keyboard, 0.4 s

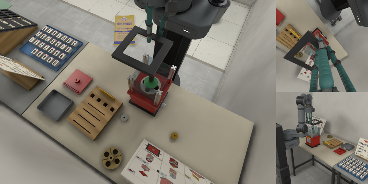R 49 394 406, 0 100 1, 50 0 87, 38. Base. Camera 754, -1 91 41, 100 1 0

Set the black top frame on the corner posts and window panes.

> d53 f6 s39 x9
